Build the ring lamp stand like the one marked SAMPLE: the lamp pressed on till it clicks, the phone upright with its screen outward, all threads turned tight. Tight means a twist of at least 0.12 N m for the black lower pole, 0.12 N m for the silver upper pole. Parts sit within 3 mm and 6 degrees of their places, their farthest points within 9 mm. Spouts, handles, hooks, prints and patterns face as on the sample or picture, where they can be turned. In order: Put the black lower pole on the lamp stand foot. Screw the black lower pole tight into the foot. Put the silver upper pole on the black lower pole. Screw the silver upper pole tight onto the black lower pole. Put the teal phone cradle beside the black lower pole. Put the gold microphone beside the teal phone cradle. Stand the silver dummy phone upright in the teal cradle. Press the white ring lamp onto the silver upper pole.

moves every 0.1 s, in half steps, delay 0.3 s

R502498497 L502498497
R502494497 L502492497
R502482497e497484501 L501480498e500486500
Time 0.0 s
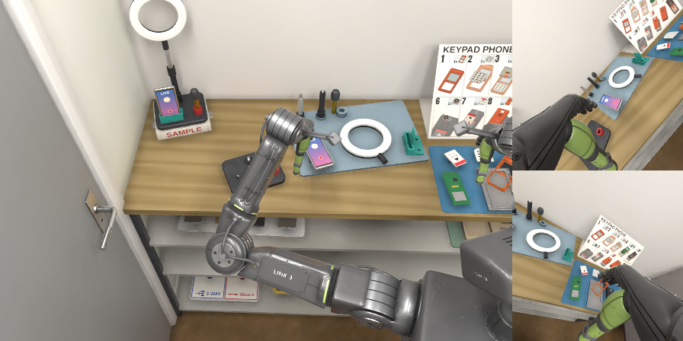C552 R618717422499600499531501595096t515488623i521606624m504606625r487607622l472604602e681683369 L518728442500600499468500405096t515512623i521394624m504394625r487393622l472396602e474728374

R501466498e497466501 L501464498e500470500
R501452498e497456501 L502452497e500458500
R502446497e496454500 L502446497e500448500
R502450497e496456500 L501450498e500454500
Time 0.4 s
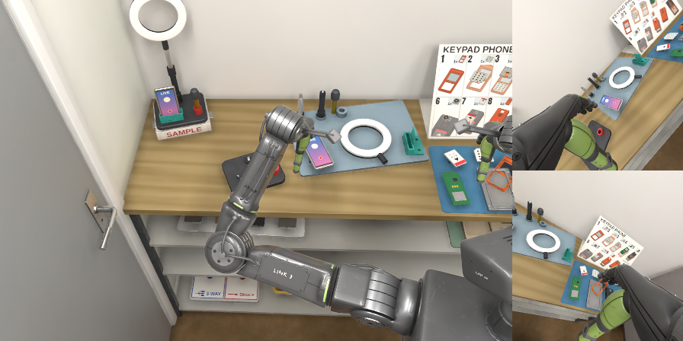C552 R618713422499600499531501595096t515488623i521606624m504606625r487607622l472604602e681680369 L517724442500600500468500405096t515512623i521394624m504394625r487393622l472396602e474724374

R502456497e497458501 L501456498e500462500
R501458498e496460502 L502458497e500462500
R501460498e498460503 L502458497e500464500
R500456496e497458501 L502454497e500460500
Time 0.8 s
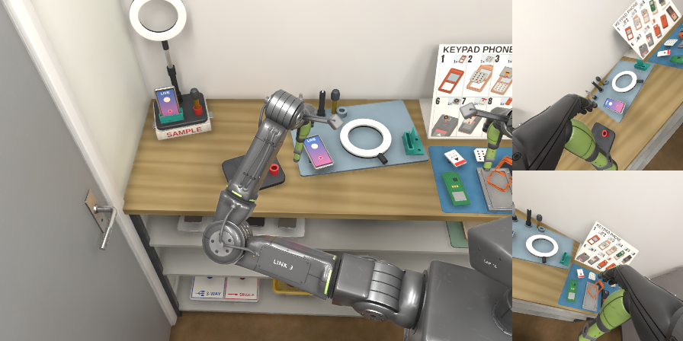C552 R618703422499600499531501595096t515488623i521606624m504606625r487607622l472604602e680670369 L517714442500600499468499405096t515512623i521394624m504394625r487393622l472396602e474713373

R500458496e497458501 L502456497e500462500
R502464497e499462502 L502462497e499468502
R502474497e502468504 L501474498e501482503
L501488498
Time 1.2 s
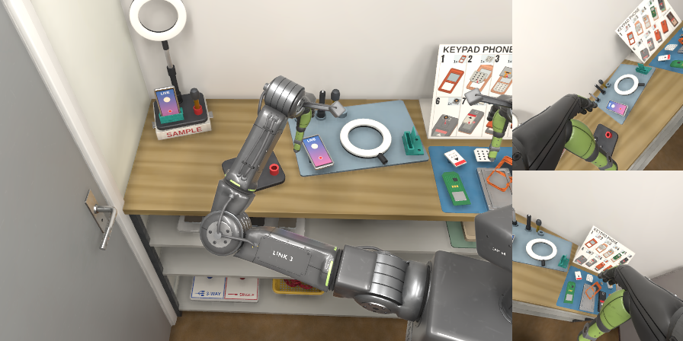C552 R618694423499600499531501595096t515488623i521606624m504606625r487607622l472604602e680661369 L518705442500600499468499405096t515512623i521394624m504394625r487393622l472396602e474704373

hold
hold
hold
hold
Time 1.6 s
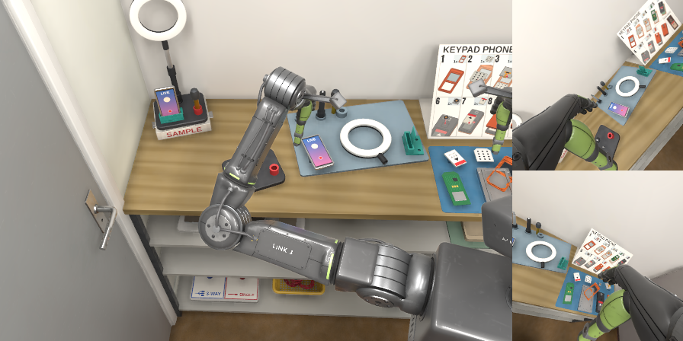C552 R618691423499600499531501595096t515488623i521606624m504606625r487607622l472604602e681657369 L518702442500600499468499405096t515512623i521394624m504394625r487393622l472396602e474702374

B500500501
L502496497 B503503507
B507507517
B512512529
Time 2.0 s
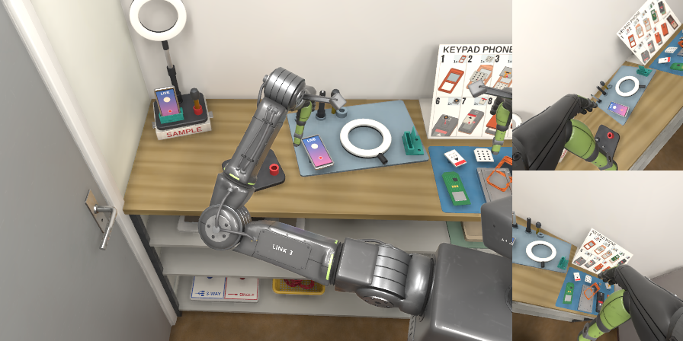C552 R618691422499600499531501595096t515488623i521606624m504606625r487607622l472604602e681657369 L517702442500600499468500405096t515512623i521394624m504394625r487393622l472396602e474702374

B516517540
B520521550
B523525559
B526528566
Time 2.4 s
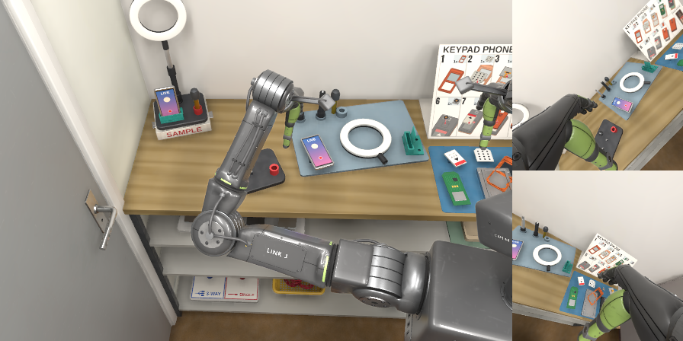C552 R607691429499600499524501597096t515488623i521606624m504606625r487607622l472604602e673657381 L505701440500600500476500403096t515512623i521394624m504394625r487393622l472396602e467702369

B528531572
B530533576
B530534579
B530534579
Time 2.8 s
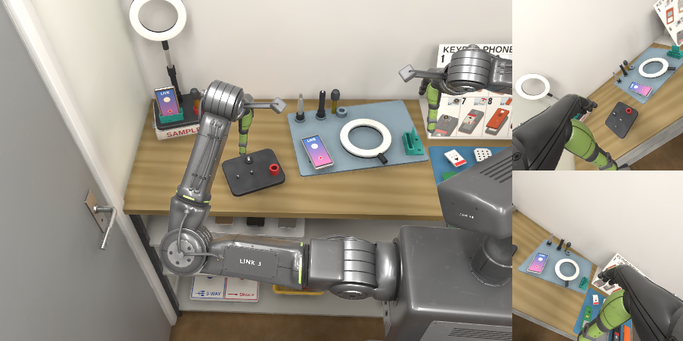C552 R577691443500600499505501600096t515488623i521606624m504606625r487607622l472604602e651657408 L475702435500600499495499400096t515512623i521394624m504394625r487393622l472396602e452702357

B530533578
B529532575
B527530570
B524527563
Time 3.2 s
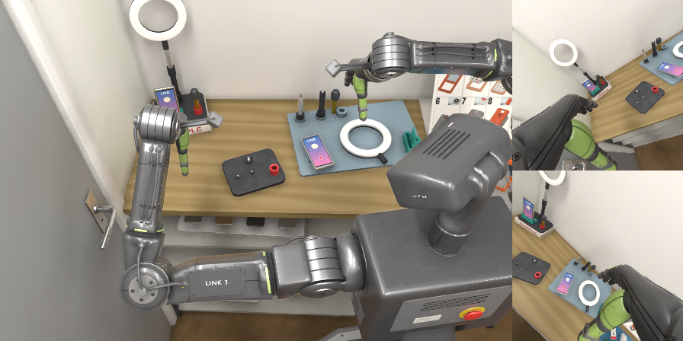C552 R538691451500600499481501598096t515488623i521606624m504606625r487607622l472604602e619657435 L440702419501600500519499402096t515512623i521394624m504394625r487393622l472396602e436702339

B521523555
B518519546
B515515537
B510510525
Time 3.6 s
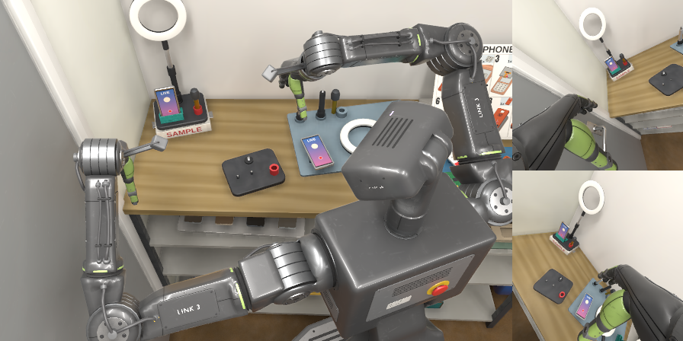C552 R505691451500600499463501593096t515488623i521606624m504606625r487607622l472604602e588657450 L415702401501600500537499407096t515512623i521394624m504394625r487393622l472396602e427702321

B505505513
hold
hold
hold
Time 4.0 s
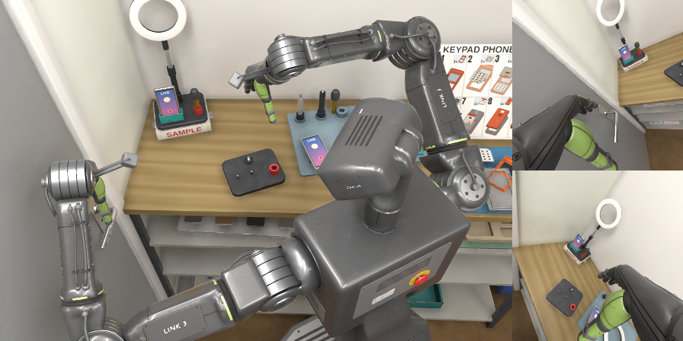C552 R491691449500600499455501589096t515488623i521606624m504606625r487607622l472604602e574657455 L406702392501600500544499410096t515512623i521394624m504394625r487393622l472396602e425702313

hold
hold
hold
hold
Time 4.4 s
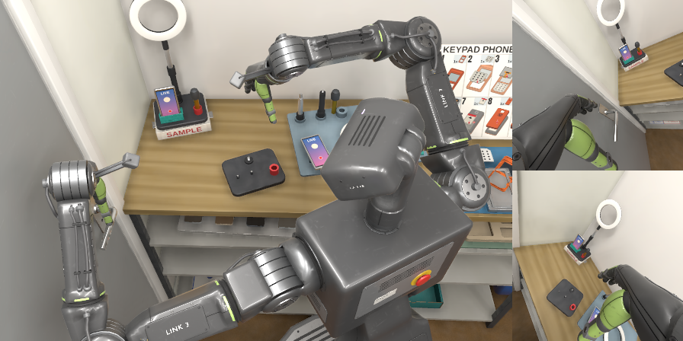C552 R492690449500600499455501589096t515488623i521606624m504606625r487607622l472604602e574657455 L407701391500600500544500410096t515512623i521394624m504394625r487393622l472396602e425701313

hold
hold
hold
Li501500500r500508501l500501501
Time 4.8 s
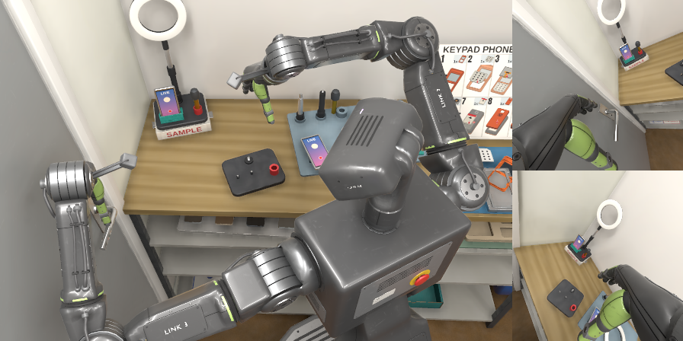C552 R492691449500600499455501589096t515488623i521606624m504606625r487607622l472604602e574657455 L407702391501600500545499410096t515512623i521394624m504394625r487393622l472396602e425701313

Li502500500m501500500r500538496l502520507
Lm502500500r502563471l505552499
L503498499i502500500r502555450l507563472
Lr502529451l505543452
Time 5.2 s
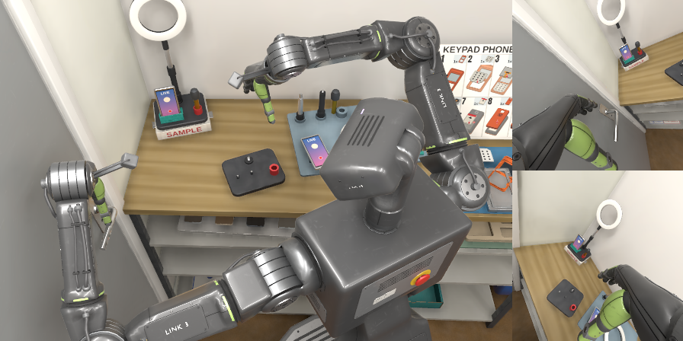C552 R492691449500600499455501589096t515488623i521606624m504606625r487607622l472604602e574657455 L407702391501600500544500410096t515512623i522395624m504394625r487405623l472400605e425701313

Lr501506471
R503498499 Ll500500480
Lr501499497
Ll501500498
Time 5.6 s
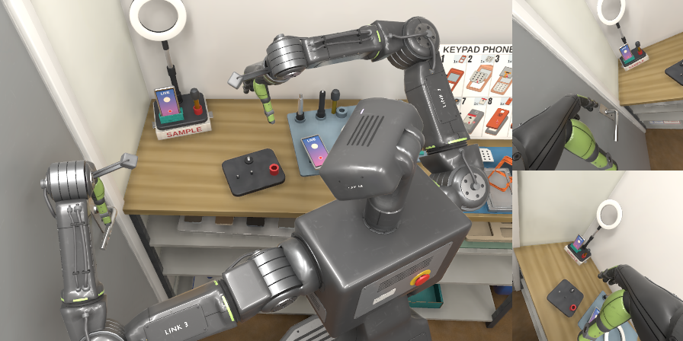C552 R492691449500600499455501589096t515488623i521606624m504606625r487607622l472604602e574657455 L407702392501600500545499410096t515512623i524395624m506394625r489460570l478462565e425702313

Ri501500500r500492501l500499501 Lr500500499
Ri502500500m501500500r500462496l502480507
Rm502500500r502437471l505448499
Ri502500500m502500500r502445450l507437472
Rr502471451l505457452
